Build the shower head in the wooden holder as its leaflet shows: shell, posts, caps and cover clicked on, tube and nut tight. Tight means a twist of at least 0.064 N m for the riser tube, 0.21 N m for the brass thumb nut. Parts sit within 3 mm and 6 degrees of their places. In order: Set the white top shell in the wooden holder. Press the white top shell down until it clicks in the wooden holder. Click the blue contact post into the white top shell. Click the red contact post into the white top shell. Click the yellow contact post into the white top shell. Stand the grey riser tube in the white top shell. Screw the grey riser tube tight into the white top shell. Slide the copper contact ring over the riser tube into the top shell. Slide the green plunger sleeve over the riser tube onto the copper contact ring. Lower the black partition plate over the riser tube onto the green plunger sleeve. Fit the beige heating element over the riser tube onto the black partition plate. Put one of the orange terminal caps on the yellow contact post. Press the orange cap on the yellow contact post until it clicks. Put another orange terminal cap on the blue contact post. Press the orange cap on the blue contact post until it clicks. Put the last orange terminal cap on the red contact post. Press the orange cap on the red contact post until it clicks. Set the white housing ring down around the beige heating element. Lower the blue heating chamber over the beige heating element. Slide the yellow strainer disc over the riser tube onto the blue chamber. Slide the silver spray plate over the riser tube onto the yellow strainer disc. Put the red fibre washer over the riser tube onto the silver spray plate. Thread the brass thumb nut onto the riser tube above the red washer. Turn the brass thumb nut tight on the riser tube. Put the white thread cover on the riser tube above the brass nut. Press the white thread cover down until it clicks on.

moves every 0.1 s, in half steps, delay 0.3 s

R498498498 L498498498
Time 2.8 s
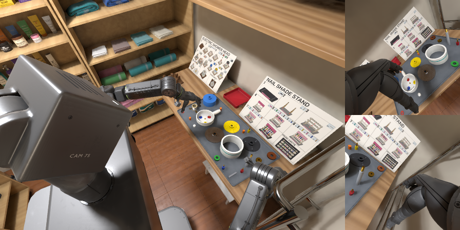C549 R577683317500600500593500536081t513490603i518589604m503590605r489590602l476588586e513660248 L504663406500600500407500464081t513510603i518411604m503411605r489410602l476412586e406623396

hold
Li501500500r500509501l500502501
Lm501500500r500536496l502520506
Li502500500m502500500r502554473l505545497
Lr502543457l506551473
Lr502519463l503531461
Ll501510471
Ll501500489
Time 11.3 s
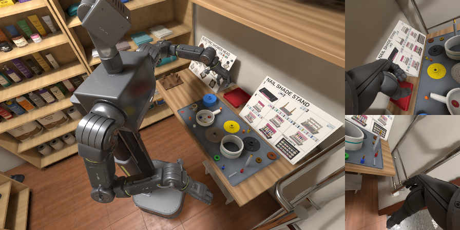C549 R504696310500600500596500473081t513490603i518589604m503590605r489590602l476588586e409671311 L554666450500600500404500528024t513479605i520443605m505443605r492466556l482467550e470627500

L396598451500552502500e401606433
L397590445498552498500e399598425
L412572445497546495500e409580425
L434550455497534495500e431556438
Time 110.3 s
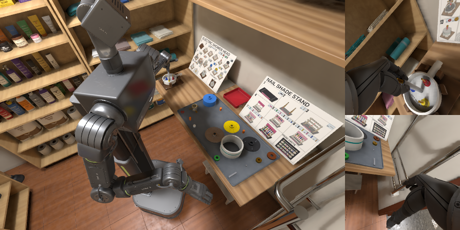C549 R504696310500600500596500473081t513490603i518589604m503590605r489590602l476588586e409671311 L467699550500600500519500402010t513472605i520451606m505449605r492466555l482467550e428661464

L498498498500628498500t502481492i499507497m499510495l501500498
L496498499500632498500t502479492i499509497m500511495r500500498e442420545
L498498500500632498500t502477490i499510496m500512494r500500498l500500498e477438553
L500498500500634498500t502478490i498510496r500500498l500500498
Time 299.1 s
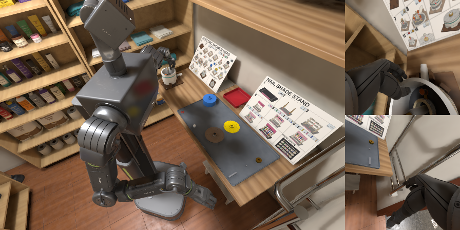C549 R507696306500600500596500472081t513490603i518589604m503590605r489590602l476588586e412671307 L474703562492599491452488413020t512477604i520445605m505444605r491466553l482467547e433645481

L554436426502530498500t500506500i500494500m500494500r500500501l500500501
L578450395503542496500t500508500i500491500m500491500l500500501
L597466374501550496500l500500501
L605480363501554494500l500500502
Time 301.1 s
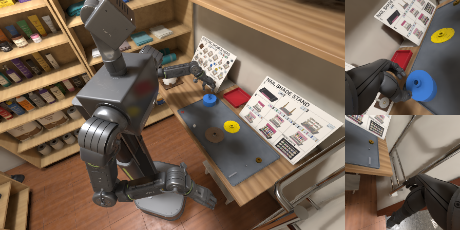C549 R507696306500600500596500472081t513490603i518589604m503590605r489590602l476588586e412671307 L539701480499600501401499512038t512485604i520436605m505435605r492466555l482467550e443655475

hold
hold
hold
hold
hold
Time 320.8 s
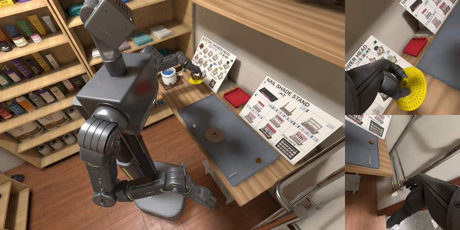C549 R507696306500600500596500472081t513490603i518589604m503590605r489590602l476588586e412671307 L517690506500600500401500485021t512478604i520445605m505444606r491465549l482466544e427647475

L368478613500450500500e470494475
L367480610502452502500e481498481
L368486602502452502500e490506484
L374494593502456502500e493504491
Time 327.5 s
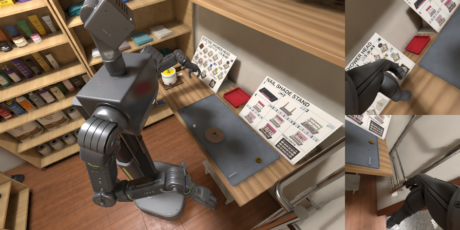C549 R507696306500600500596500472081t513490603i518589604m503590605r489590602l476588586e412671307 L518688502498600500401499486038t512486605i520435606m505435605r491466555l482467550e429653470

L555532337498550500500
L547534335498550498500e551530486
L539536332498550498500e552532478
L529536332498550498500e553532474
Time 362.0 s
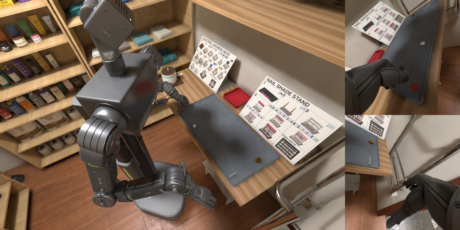C549 R507696306500600500596500472081t513490603i518589604m503590605r489590602l476588586e412671307 L491720460500600500403500523000t527453571i514456606m505462569r491465566l479466566e405646448

L496506497t499501499l500500496
L490518496t499500498l500499497
L488526496t498500498
L490526498
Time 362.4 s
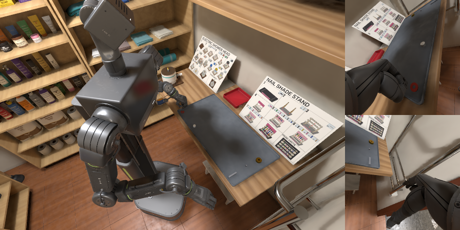C549 R507696306500600500596500472081t513490603i518589604m503590605r489590602l476588586e412671307 L491720460500600500403500523000t520463570i514459605m505463563r492466556l482469553e405646448

L494524499
L498522500
L502518498
L511514498
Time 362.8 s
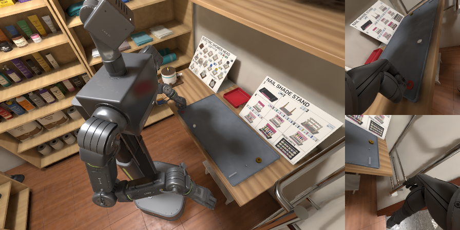C549 R507696306500600500596500472081t513490603i518589604m503590605r489590602l476588586e412671307 L490724460500600500403500523000t518463568i514459605m505463562r491466556l481468550e405646448

L519508495
L525502494
L529500495
L531500495
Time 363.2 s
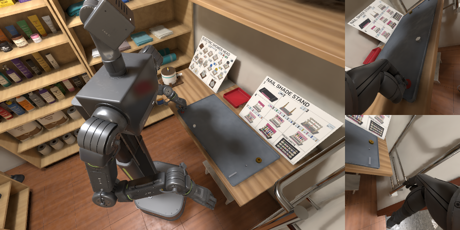C549 R507696306500600500596500472081t513490603i518589604m503590605r489590602l476588586e412671307 L490727460500600500403500523000t518463568i514459605m505463562r491466556l481468550e406648448

L527492494
L517476497
L509458497
L502444498
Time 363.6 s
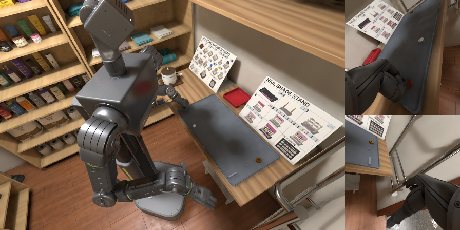C549 R507696306500600500596500472081t513490603i518589604m503590605r489590602l476588586e412671307 L496726459500600500403500523000t518463568i514460605m505463562r491466556l481468550e409652448

L500442500e484486497
L500446500
L500460500
hold
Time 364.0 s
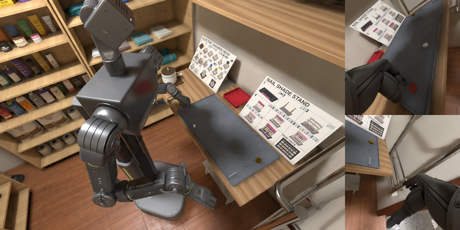C549 R507696306500600500596500472081t513490603i518589604m503590605r489590602l476588586e412671307 L497720458500600500403500523000t518463568i514460605m505463562r491466556l481468550e408650448

hold
L500498500
hold
hold
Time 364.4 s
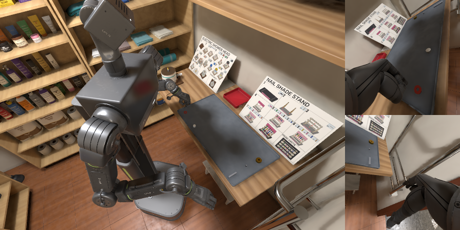C549 R507696306500600500596500472081t513490603i518589604m503590605r489590602l476588586e412671307 L497713458500600500403500523000t518463568i514460605m505463562r491466556l481468550e406649448

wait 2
Lt500500502i500497501
Lt499502514i498485503
Lt497516532i498473504
Lt496536533i499459499
Lt496544520l501500500
Lt498533505
Lt499514500
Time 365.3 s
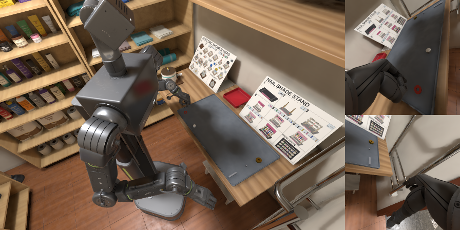C549 R507696306500600500596500472081t513490603i518589604m503590605r489590602l476588586e412671307 L497713458500600500403500523000t517465583i513448607m505463562r491466556l481468550e406649448

Lt500505499i500492497
Lt500503499
hold
hold
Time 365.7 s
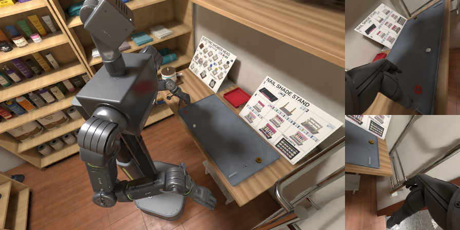C549 R507696306500600500596500472081t513490603i518589604m503590605r489590602l476588586e412671307 L497713458500600500403500523056t513508604i513417606m505463562r491466556l482468550e406649448

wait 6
L498484500t500492501i500503500
L496476499t500489498i500509495
L492500499t500486492i500511491
L490534498t500487487i500508488
L492552499t500489489i500508489
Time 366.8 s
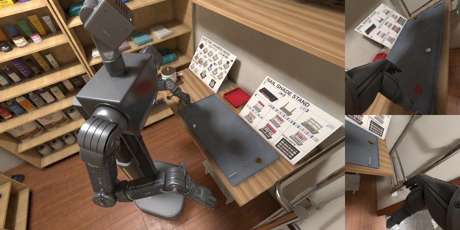C549 R507696306500600500596500472081t513490603i518589604m503590605r489590602l476588586e412671307 L497713458500600500403500523057t513509603i513416605m505463562r491466556l482467550e406648448

L496546499t500490494i500510494
L498530500t500499500i500502499r500500499l500500499
Lt500499500i500499500r501500500l500499500
Lt500497499i500503499r501500500
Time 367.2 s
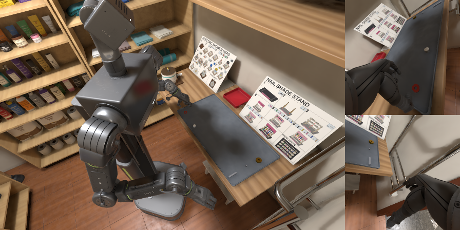C549 R507696306500600500596500472081t513490603i518589604m503590605r489590602l476588586e412671307 L495716458500600500403500523032t513491593i513430594m505463562r491466556l482468550e406648447

Lt500497498i501505498r500500499
Lt500499499i500502499r499500500
Li500501500l500501500
Lt500497500i500503500m500500498r500500499l500500498
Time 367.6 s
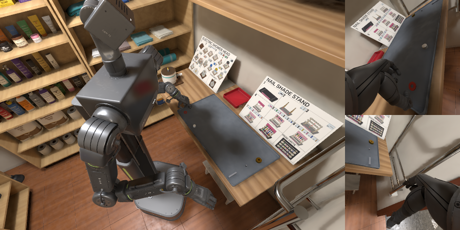C549 R507696306500600500596500472081t513490603i518589604m503590605r489590602l476588586e412671307 L495720458500600500403500523026t513487591i513434592m505463562r492466555l482467550e407649447

Lt500501500i500500501m501500500r500500501l500501500
Lt500498500i500503500m501500500r500500499l500500499
Lt501500500i500499500m500500501r500500501l500500501
Lt500499500
hold
L500508500
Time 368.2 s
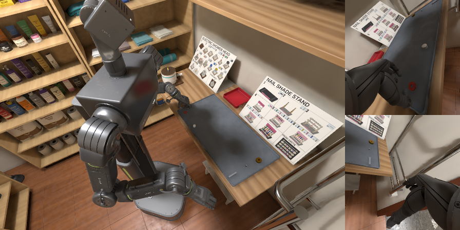C549 R507696306500600500596500472081t513490603i518589604m503590605r489590602l476588586e412671307 L495720458500600500403500523021t513484590i514439591m506463562r492466555l482467549e407649447

L502526498
L502542498
L502552498e517518495
L500548500e516516499
L500540500e513510506
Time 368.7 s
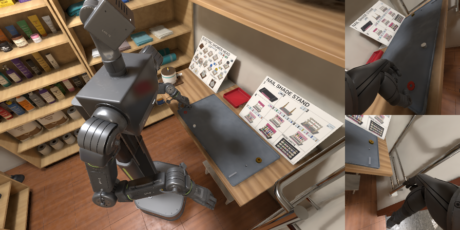C549 R507696306500600500596500472081t513490603i518589604m503590605r489590602l476588586e412671307 L495722458500600500403500523021t513484590i514438591m505463562r492466556l482467550e407649447

L500526500e508504511
hold
hold
hold
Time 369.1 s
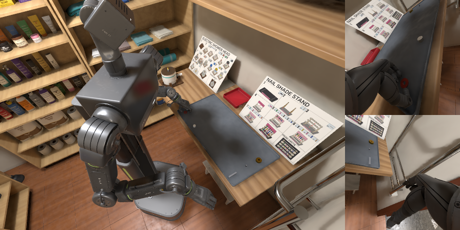C549 R507696306500600500596500472081t513490603i518589604m503590605r489590602l476588586e412671307 L495730458500600500403500523021t513484590i514438591m505463562r492466556l482467550e410652448

Lt501495500i500504501
hold
hold
Li500505500
Lt500499500
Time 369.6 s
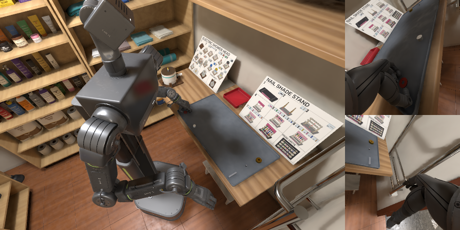C549 R507696306500600500596500472081t513490603i518589604m503590605r489590602l476588586e412671307 L496730458501600500403501523018t514482590i514438591m505463562r492466556l482467550e411652449

Lt500499500
Lt500498501i500504501
Lt500497501i500504501
Li500504501
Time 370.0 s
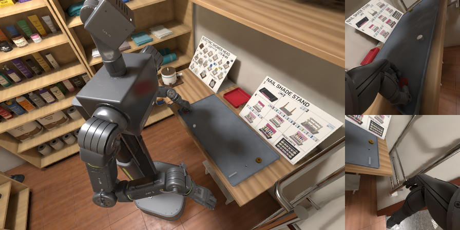C549 R507696306500600500596500472081t513490603i518589604m503590605r489590602l476588586e412671307 L496730458501600500403501523014t514478590i514441591m505463562r492466556l482467550e411652449

Li501505500
Lt501497499i501505500
Li501505500
Lt500500499i500501499
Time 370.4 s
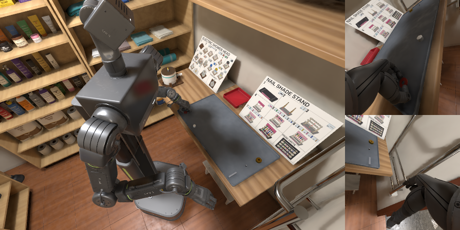C549 R507696306500600500596500472081t513490603i518589604m503590605r489590602l476588586e412671307 L496730458501600500403500523011t514477591i514444592m505463562r492466556l482467550e410652449

Lt500498498i500504498m500500499r500500498l501500499
Lm500500497l501500498
Lt500497499r500500497
Lt501496499i501505499m500500497l500500498
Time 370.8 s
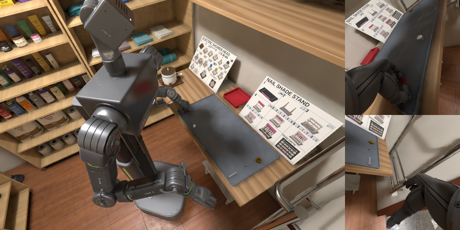C549 R507696306500600500596500472081t513490603i518589604m503590605r489590602l476588586e412671307 L496730458500600500403500523010t514476590i515445591m505463562r492466556l482467550e410652449

Lt500495499i501506499m500500497r500500498l500500498
Li501507498r500500498l500500498
Lt500494498m500500497r500500498l501500498
Lt500493497i501508497r500500498
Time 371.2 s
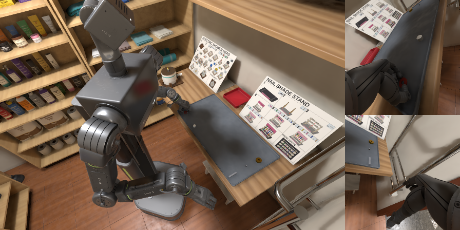C549 R507696306500600500596500472081t513490603i518589604m503590605r489590602l476588586e412671307 L496731458500600500403500523010t514476590i515445591m505463558r492466553l482467548e410652449

L498496500m500500498r500500498l500499498
L498486502
L497472508500496500500m500499498r500499498
L495458515500492500500
L489446533500480500500l500499499
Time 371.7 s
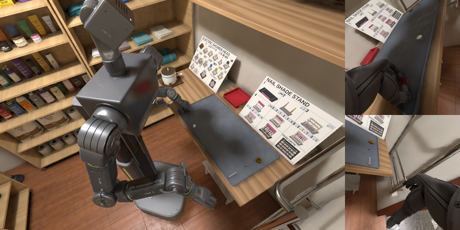C549 R507696306500600500596500472081t513490603i518589604m503590605r489590602l476588586e412671307 L495730458500600500403500523009t514476590i515446591m505463555r492467550l482466545e410652449

L484436552500468500500
L477434569500460500500
L473436581500456500500r500499499l500500499e473470494
L472440589502452500500e475468502
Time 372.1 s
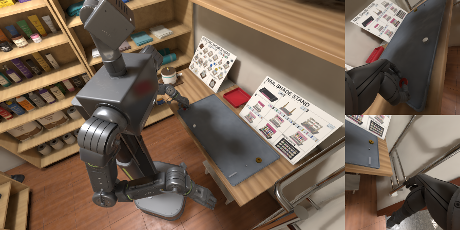C549 R507696306500600500596500472081t513490603i518589604m503590605r489590602l476588586e412671307 L494723462500600500401500516010t514476590i515446591m505462553r492466548l482465544e408650448

L471444595502452500500e480470509
L470446598500452500500
L467446604500452500500
L466446610502452500500
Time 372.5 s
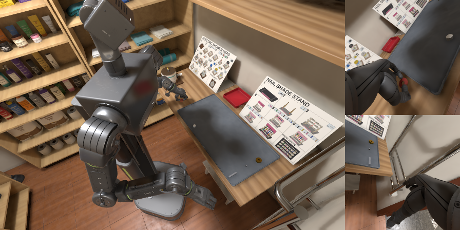C549 R507696306500600500596500472081t513490603i518589604m503590605r489590602l476588586e412671307 L490712475500600500400500490010t514476590i515446591m505462553r492465547l482465543e403645446

L463448616502452500500
L462448622502454500500
L462450624502458500500e509496530
L462454625502462500500e520510528
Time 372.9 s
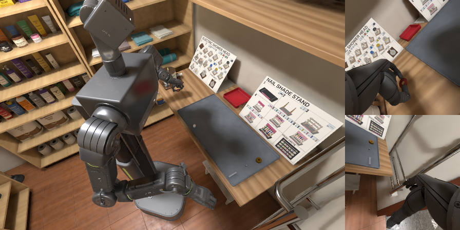C549 R507696306500600500596500472081t513490603i518589604m503590605r489590602l476588586e412671307 L484702495500600500408500460010t514476590i515446591m505462553r492465547l482465543e401642448

L461456627502466500500e525516530
L459460627502470500500e530514539
L459462627502474500500e537514546
L459470627502478500500e542512551
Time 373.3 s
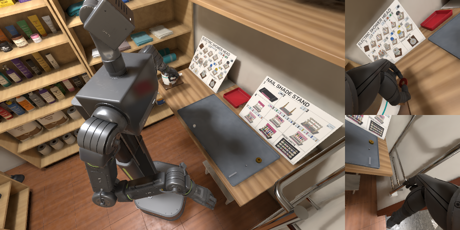C549 R507696306500600500596500472081t513490603i518589604m503590605r489590602l476588586e412671307 L477694516500600500420500440010t514476590i515446591m505462553r492465547l482465543e404642454

L462476625502482500500e550514555
L466492610502486500500e553518551
L471506591e548512544
L483518558
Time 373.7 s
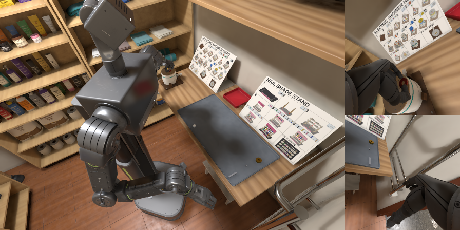C549 R507696306500600500596500472081t513490603i518589604m503590605r489590602l476588586e412671307 L471689535500600500428500431010t514476590i515446591m505462553r492465547l482465543e408643460

L491520529
L496516510
hold
hold
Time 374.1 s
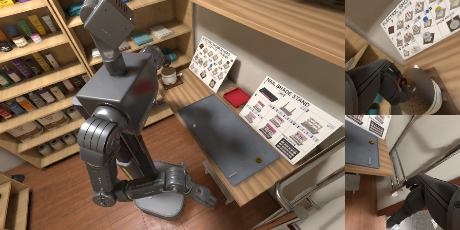C549 R507696306500600500596500472081t513490603i518589604m503590605r489590602l476588586e412671307 L467690550500600500431500428010t514476590i515446591m505462553r492465547l482465543e416645467

hold
hold
hold
hold
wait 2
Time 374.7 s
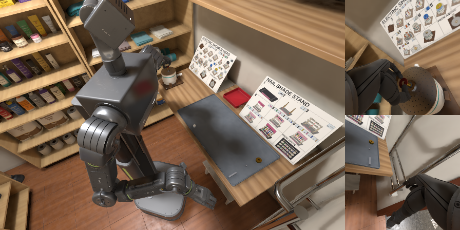C549 R507696306500600500596500472081t513490603i518589604m503590605r489590602l476588586e412670307 L466692550500600501431500428010t514476590i515446591m505462553r492465547l482465543e417646468

L501498496
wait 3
L502500498496498497500
L503502496495498495500
L503506496495498495500
L500508498
L500506498
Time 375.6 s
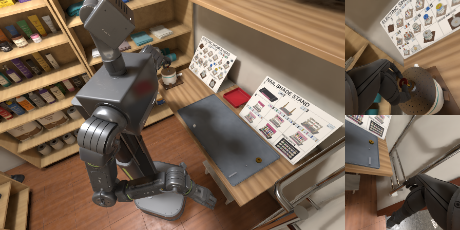C549 R507696306500600500596500472081t513490603i518589604m503590605r489590602l476588586e412670307 L467692550500600500431500427010t514476590i515446591m505462553r492465547l482465543e417646468

hold
hold
hold
hold
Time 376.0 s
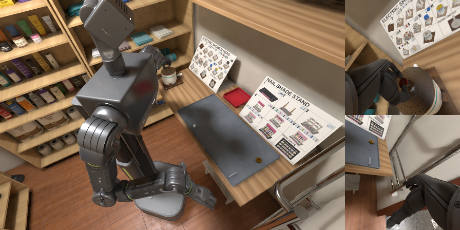C549 R507696306500600500596500472081t513490603i518589604m503590605r489590602l476588586e412670307 L467693550502600498432500427010t514476590i515446591m505462553r492465547l482465543e418646468

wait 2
L500506498
L500514498
L500520498
L500520498
L500518498
L500514498
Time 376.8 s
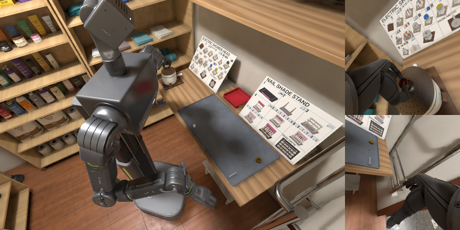C549 R507696306500600500596500472081t513490603i518589604m503590605r489590602l476588586e412671307 L467695550502600498432500427010t514476590i515446591m505462553r492465547l482465543e418647468

hold
hold
hold
Lt501493498i502508496r499499500
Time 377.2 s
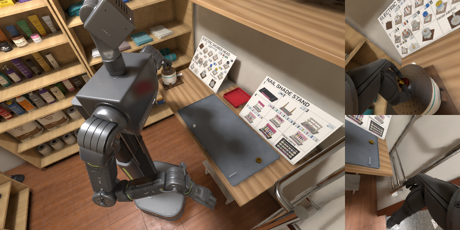C549 R507696306500600500596500472081t513490603i518589604m503590605r489590602l476588586e412670307 L467698550502600498432500427010t514476590i515446591m505462553r492465547l482465543e419648468

hold
hold
hold
Lt500495498i500506497
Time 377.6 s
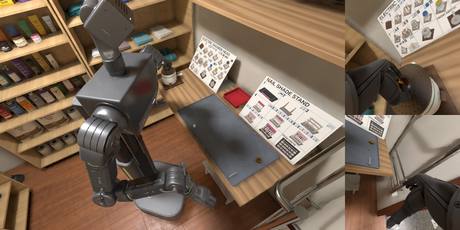C549 R507696306500600500596500472081t513490603i518589604m503590605r489590602l476588586e412670307 L467698550502600498432500427010t514476591i515446591m505462553r492464547l482465543e419648468

Lt500498499i500502499
Lt500501500i500499500
Li501498500
Lt500503500i500497500
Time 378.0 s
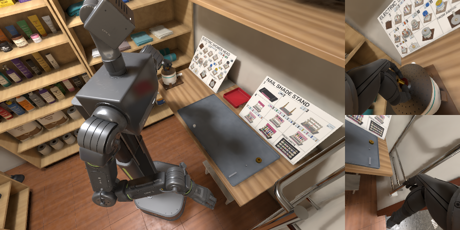C549 R507696306500600500596500472081t513490603i518589604m503590605r489590602l476588586e412670307 L467698550502600498432500427010t514477591i515446591m505462553r491464547l482465543e419648468

Lt499505500i499495500m500501503r500500501l500500501
Lt500504500m500501506r500500503l501502505
Lm500501506r500501504l500501504
L500496498m500502504l500501502
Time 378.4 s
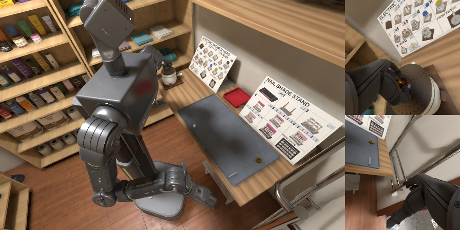C549 R507696306500600500596500472081t513490603i518589604m503590605r489590602l476588586e412670307 L467698550502600498432500427013t514478591i515444591m505462553r491464547l482465543e419648468

L500488498m500501504l500500501
L500474498m500500503r500500502l501500501
L500456498m500499503
L500444498l500500501
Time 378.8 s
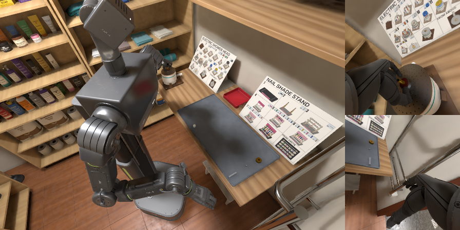C549 R507696306500600500596500472081t513490603i518589604m503590605r489590602l476588586e412670307 L467698550502600498432500427017t514482591i514440591m505464558r491465551l481467547e419648468

L500448498r500500502l500500501
L500458498l500500501
L500474498l500500501
L500486498r500501501
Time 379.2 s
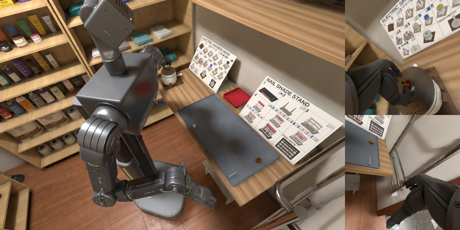C549 R507696306500600500596500472081t513490603i518589604m503590605r489590602l476588586e412671307 L467691550502600498432500427017t514482591i514440591m505464562r491465553l482467548e417645468

Ll501500501
hold
Lr500501501
hold
